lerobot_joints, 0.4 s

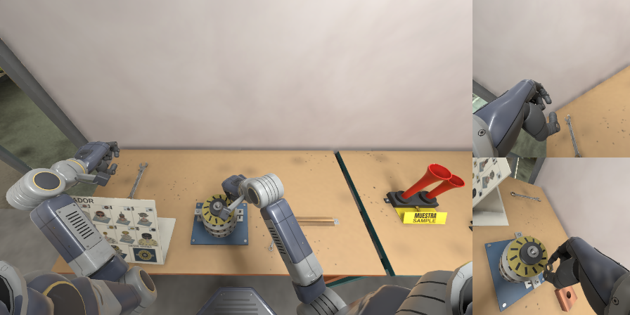R joints -34 9 6 106 5 -78 -9, 418 14 211, 0 -1 -100, 79 62 0, 7, tips 15 32 125, 15 62 125, 7 45 62, -10 43 56, -22 42 51. L joints 31 17 11 110 35 -78 -35, 494 390 331, 41 0 -91, -91 0 -41, 9, tips 17 -30 106, 18 -64 108, 7 -44 74, -10 -40 66, -21 -39 60. Torso joints 803. Base. Head 0 50. Camera 110 1 810, 64 0 -77, 0 -100 0
{"right_j1.pos": -34.4, "right_j2.pos": 9.4, "right_j3.pos": 5.7, "right_j4.pos": 105.7, "right_j5.pos": 4.6, "right_j6.pos": -78.4, "right_j7.pos": -9.3, "right_grip.pos": 7, "right_thumb_x.pos": 15.2, "right_thumb_y.pos": 31.8, "right_thumb_z.pos": 124.5, "right_index_x.pos": 15.5, "right_index_y.pos": 61.8, "right_index_z.pos": 125.3, "right_middle_x.pos": 6.8, "right_middle_y.pos": 45.1, "right_middle_z.pos": 62.2, "right_ring_x.pos": -10.0, "right_ring_y.pos": 43.3, "right_ring_z.pos": 55.9, "right_little_x.pos": -21.8, "right_little_y.pos": 41.7, "right_little_z.pos": 51.1, "left_j1.pos": 31.4, "left_j2.pos": 17.1, "left_j3.pos": 11.3, "left_j4.pos": 109.7, "left_j5.pos": 35.0, "left_j6.pos": -77.8, "left_j7.pos": -35.4, "left_grip.pos": 10, "left_thumb_x.pos": 17.5, "left_thumb_y.pos": -29.8, "left_thumb_z.pos": 106.3, "left_index_x.pos": 17.9, "left_index_y.pos": -64.2, "left_index_z.pos": 108.2, "left_middle_x.pos": 6.5, "left_middle_y.pos": -43.9, "left_middle_z.pos": 74.2, "left_ring_x.pos": -9.7, "left_ring_y.pos": -40.2, "left_ring_z.pos": 66.3, "left_little_x.pos": -21.2, "left_little_y.pos": -39.4, "left_little_z.pos": 59.6, "t1.pos": 803.3, "forward.pos": 0.0, "left.pos": 0.0, "turn_left.pos": 0.0, "pan.pos": 0.1, "tilt.pos": 49.9}

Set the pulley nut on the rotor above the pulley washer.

{"right_j1.pos": -37.8, "right_j2.pos": 15.9, "right_j3.pos": 4.6, "right_j4.pos": 99.5, "right_j5.pos": 8.6, "right_j6.pos": -79.5, "right_j7.pos": -15.3, "right_grip.pos": 0, "right_thumb_x.pos": 16.2, "right_thumb_y.pos": 43.9, "right_thumb_z.pos": 121.3, "right_index_x.pos": 17.1, "right_index_y.pos": 50.9, "right_index_z.pos": 122.3, "right_middle_x.pos": 6.8, "right_middle_y.pos": 45.1, "right_middle_z.pos": 62.1, "right_ring_x.pos": -10.2, "right_ring_y.pos": 43.6, "right_ring_z.pos": 55.6, "right_little_x.pos": -21.5, "right_little_y.pos": 41.6, "right_little_z.pos": 51.2, "left_j1.pos": 31.4, "left_j2.pos": 17.1, "left_j3.pos": 11.3, "left_j4.pos": 109.8, "left_j5.pos": 35.0, "left_j6.pos": -77.8, "left_j7.pos": -35.4, "left_grip.pos": 10, "left_thumb_x.pos": 17.4, "left_thumb_y.pos": -29.6, "left_thumb_z.pos": 106.4, "left_index_x.pos": 17.9, "left_index_y.pos": -64.3, "left_index_z.pos": 108.1, "left_middle_x.pos": 6.5, "left_middle_y.pos": -43.9, "left_middle_z.pos": 74.3, "left_ring_x.pos": -10.4, "left_ring_y.pos": -40.3, "left_ring_z.pos": 66.2, "left_little_x.pos": -20.8, "left_little_y.pos": -39.9, "left_little_z.pos": 59.6, "t1.pos": 803.3, "forward.pos": 0.1, "left.pos": 0.0, "turn_left.pos": 0.0, "pan.pos": 0.1, "tilt.pos": 49.9}
